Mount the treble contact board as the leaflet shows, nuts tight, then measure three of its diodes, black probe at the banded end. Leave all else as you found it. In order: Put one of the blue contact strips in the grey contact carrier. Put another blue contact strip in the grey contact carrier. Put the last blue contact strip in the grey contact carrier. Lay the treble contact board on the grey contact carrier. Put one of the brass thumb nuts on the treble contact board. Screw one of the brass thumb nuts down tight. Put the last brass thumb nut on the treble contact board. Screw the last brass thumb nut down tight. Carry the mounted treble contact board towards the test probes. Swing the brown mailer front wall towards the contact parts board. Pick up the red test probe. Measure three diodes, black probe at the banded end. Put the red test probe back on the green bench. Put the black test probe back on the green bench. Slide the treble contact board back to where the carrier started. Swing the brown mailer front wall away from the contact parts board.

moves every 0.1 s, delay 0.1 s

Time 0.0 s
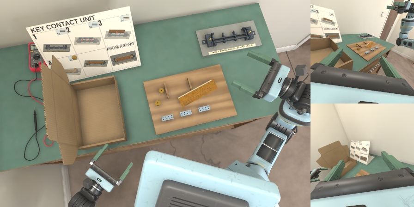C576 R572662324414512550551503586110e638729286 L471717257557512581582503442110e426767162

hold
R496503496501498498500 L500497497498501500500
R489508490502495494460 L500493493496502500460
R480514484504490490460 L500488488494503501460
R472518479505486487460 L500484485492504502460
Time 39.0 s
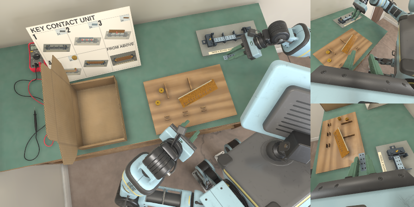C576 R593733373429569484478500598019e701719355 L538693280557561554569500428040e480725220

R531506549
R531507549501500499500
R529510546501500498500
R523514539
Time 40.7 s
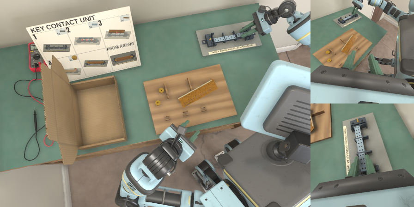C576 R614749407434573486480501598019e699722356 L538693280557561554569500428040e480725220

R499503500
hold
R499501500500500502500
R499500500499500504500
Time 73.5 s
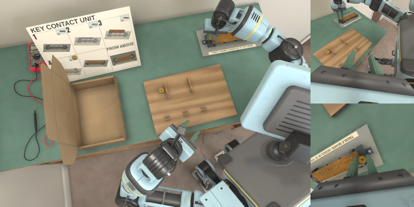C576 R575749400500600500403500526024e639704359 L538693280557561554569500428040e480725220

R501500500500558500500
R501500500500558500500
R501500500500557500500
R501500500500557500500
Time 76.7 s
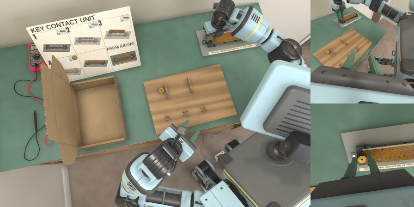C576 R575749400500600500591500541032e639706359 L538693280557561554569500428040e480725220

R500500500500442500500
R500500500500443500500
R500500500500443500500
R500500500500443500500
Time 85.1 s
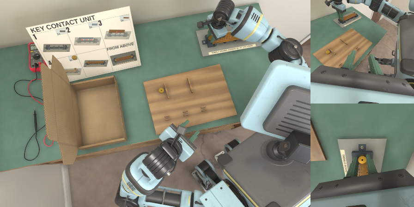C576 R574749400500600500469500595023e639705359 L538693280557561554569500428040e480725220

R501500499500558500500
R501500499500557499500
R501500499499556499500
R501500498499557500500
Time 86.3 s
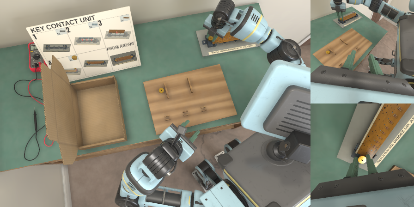C576 R575749400501600500566500425023e638707359 L538693280557561554569500428040e480725220

R499500498500556501500
R499500498500557501500
R499500499500550500510
R499500499500508500508
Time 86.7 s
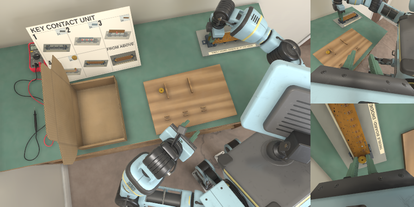C576 R575749400500600500498500400023e638708359 L538693280557561554569500428040e480725220

R499500499500465501500
R500500500500447500500
R500500501500443500500
R500500500500443500500
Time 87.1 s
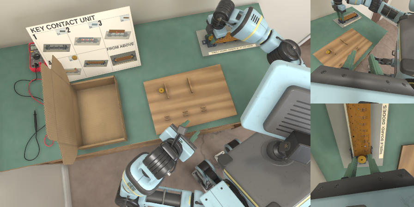C576 R575749400500600500545500411031e638707359 L538693280557561554569500428040e480725220

R500500500500443500500
R500500500500443500500
R500500500500443500500
R500500500500443500500
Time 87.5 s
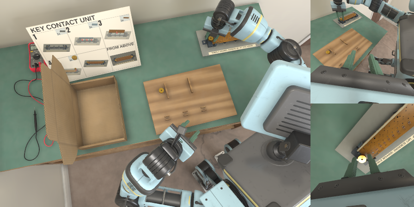C576 R575749400500600500597500477031e639707359 L538693280557561554569500428040e480725220

R500500500500442500500
R500500500500443500500
R500499500500443500500
R500499500500443500500
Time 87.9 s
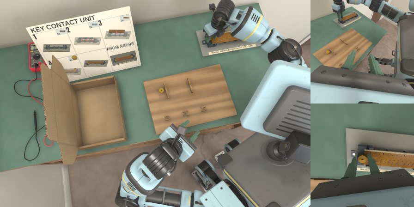C576 R575749400500600500580500559031e639706359 L538693280557561554569500428040e480725220

R500500500500442500500
R500500500500443500500
R500500500500443500500
R500500500500443500500
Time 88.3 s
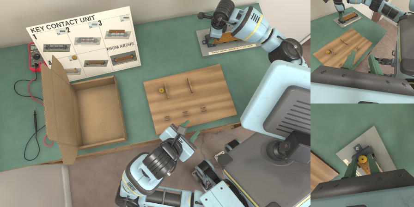C576 R575749400500600500495500600031e639705359 L538693280557561554569500428040e480725220

R500500500500443500500
R500500500500442500500
R500500500500443500500
R500500500500443500500
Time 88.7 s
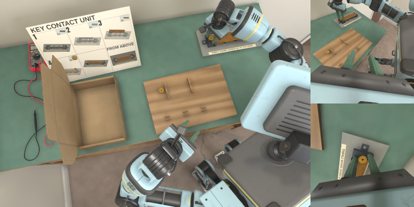C576 R575749400500600500427500568031e639705359 L538693280557561554569500428040e480725220

R500500500500443500500
R500500500500443499500
R500500500500447499500
R500500500499467500500
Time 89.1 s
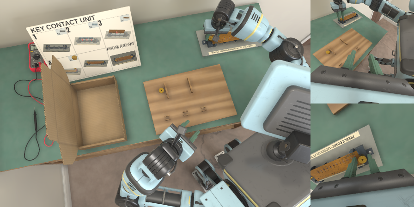C576 R575749400500600500401500489031e639705359 L538693280557561554569500428040e480725220

hold
R500500500500498500500
hold
hold
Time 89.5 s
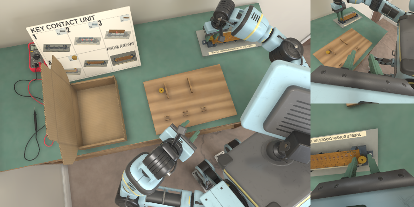C576 R575749400500600500405500469031e639704359 L538693280557561554569500428040e480725220

R500500500500525500468
R500500500500549500500
R500501500500557500500
R500501500500558500500
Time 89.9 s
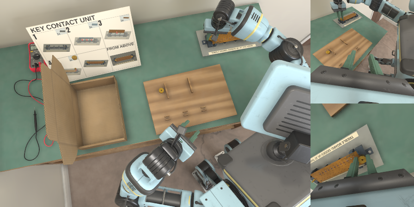C576 R575749400500600500401500517022e639705359 L538693280557561554569500428040e480725220

R500501500500557500500
R501501500500556500500
R501501500500557500500
R501501499500557500500
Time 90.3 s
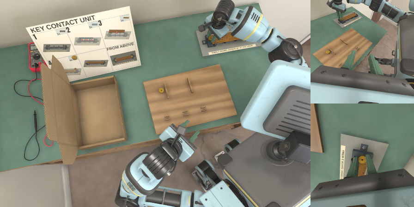C576 R574749400500600500449500586022e639705359 L538693280557561554569500428040e480725220

R501501499500557500500
R501501499500558500500
R501501499500557500500
R501501499499557500500
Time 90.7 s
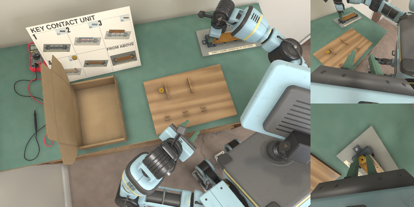C576 R574749400500600500534500594022e639705359 L538693280557561554569500428040e480725220

R501501498499557500500
R501501498499557500500
R501501498499557500500
R501501498499557500500
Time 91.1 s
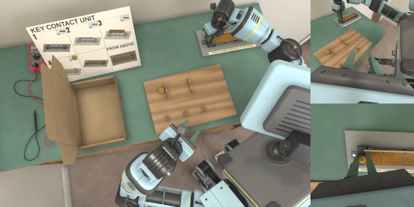C576 R575749401500600501597500525022e639706359 L538693280557561554569500428040e480725220

R500501498499558500500
R500501498499558500500
R500501498499557500500
R500501498499557500500
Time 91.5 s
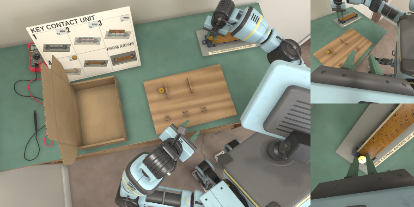C576 R575749400500600500587500451022e638707359 L538693280557561554569500428040e480725220

R500501498500557500500
R500501498500558501500
R500501498500558501500
R500500500500495500500
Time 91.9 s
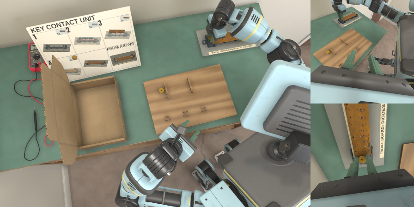C576 R575749400500600501520501402022e639707359 L538693280557561554569500428040e480725220

hold
hold
hold
hold
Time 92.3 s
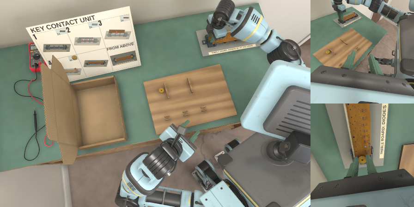C576 R575749400500600501533500406022e639707359 L538693280557561554569500428040e480725220

R500500499500498500514
hold
R500500500
hold
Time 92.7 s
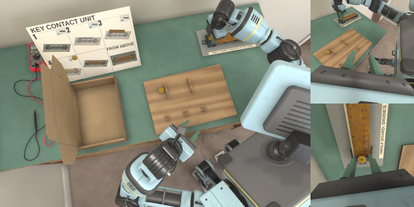C576 R575749400500600501534500406036e639707359 L538693280557561554569500428040e480725220

R500499501500499500500
R499495499500496501500
R497489496500491503504
R495486494501485506500
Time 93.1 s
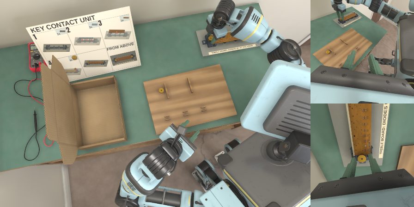C576 R574747399498600501541501409040e639707359 L538693280557561554569500428040e480725220

R493485492502480508500
R491485489502476508500
R488485486503473509500
R486486483505472510500
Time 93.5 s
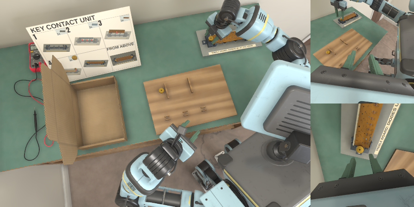C576 R571741395487599501566509425040e644706360 L538693280557561554569500428040e480725220

R485488481507472510500
R482489478508472510500
R478491474509472509500
R473495469510472508500
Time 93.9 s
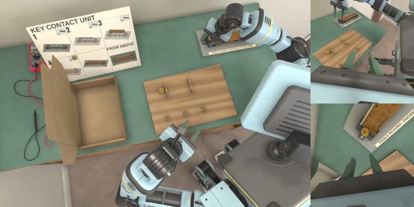C576 R562735385470595503590530467040e649708362 L538693280557561554569500428040e480725220

R469498465512473507500
R466501461514474506500
R463503458515474506500
R462504458516474505500
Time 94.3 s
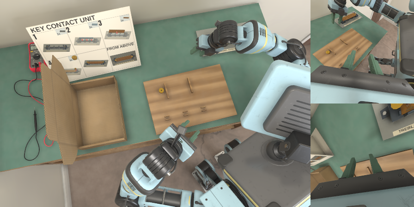C576 R548736367458591507590541512040e644710360 L538693280557561554569500428040e480725220

R464505461516475505500
R465504463517475505500
R467503467518475504500
R467502468520476504500
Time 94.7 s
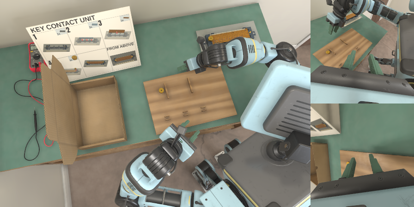C576 R534737353449585511577539550040e637711358 L538693280557561554569500428040e480725220

R469502470520477504500
R471502472520477503500
R473502474520479503500
R476503477519481503500e485495492
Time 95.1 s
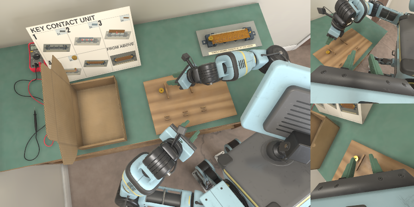C576 R521738339440578517551522583040e627711354 L538693280557561554569500428040e480725220

R479504481517484502500
R485506487512488502500
R489508490509492501500
R494506495505496501500
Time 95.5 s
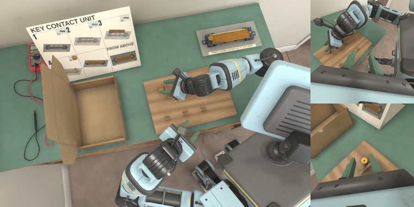C576 R513741331433571520530501596040e620710350 L538693280557561554569500428040e480725220

hold
R500501500500499500500
hold
hold
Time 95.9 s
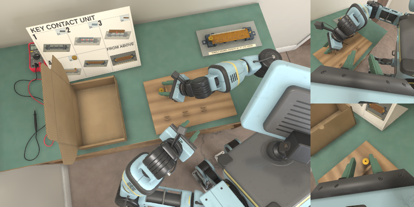C576 R512742331432571520528500596040e620710350 L538693280557561554569500428040e480725220

R499506501500496500497
R498512503500491500500
R498516504500489500500
R498517504499488500500
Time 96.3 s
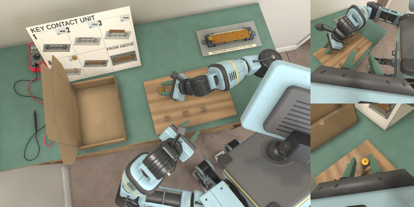C576 R511746331430571512517500599037e622713351 L538693280557561554569500428040e480725220

R498518502499491500500
R499516501500496500500
R499511500
hold
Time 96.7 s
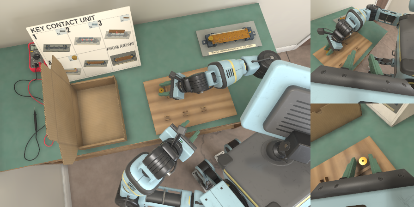C576 R511753332430571506509500600037e623717351 L538693280557561554569500428040e480725220

hold
R500500500500500500481
hold
hold
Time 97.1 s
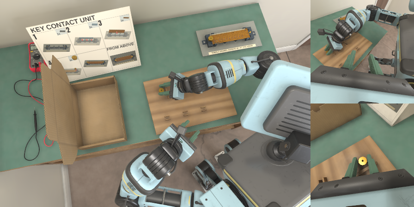C576 R511753332430571506509500600024e623717351 L538693280557561554569500428040e480725220

hold
R500499500
R500492500500500500494
R500485500
R501483500
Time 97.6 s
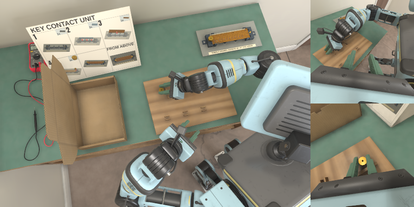C576 R511751332430571506509500600023e623717351 L538693280557561554569500428040e480725220

R501484499
R500490500
hold
hold
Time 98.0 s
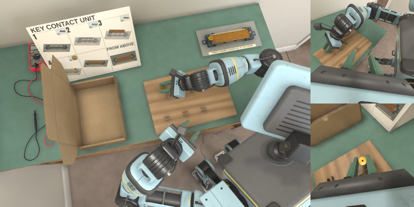C576 R511745332430571506509500600023e623714351 L538693280557561554569500428040e480725220

hold
R504490503499501500500e502491502
R510481508498503499500
R521479517497508497500
R532483525496512495500
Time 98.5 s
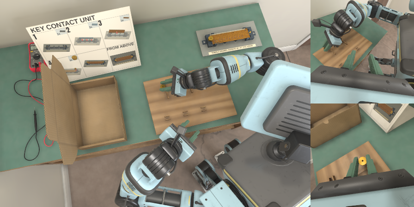C576 R513741334430571507511501599023e625710352 L538693280557561554569500428040e480725220

R542486533495516494500
R549491538495519493500
R552495539496520493500e535487512
R554498540497521493500
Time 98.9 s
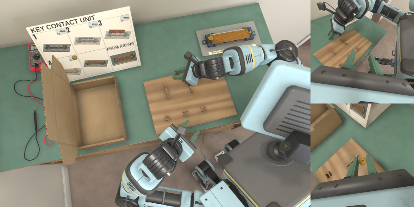C576 R530735348439578517534506594023e637706358 L538693280557561554569500428040e480725220

R555500538498521494500
R556500537500521494500
R558500536502521495500
R558501534504520495500e539495503
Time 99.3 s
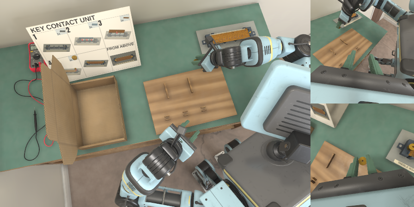C576 R554734365454583532562504578023e653702362 L538693280557561554569500428040e480725220

R560501533505520495500e540495501
R560500533505520496500e539497499
R557500534504521498500e536498497
R556500535504522500500
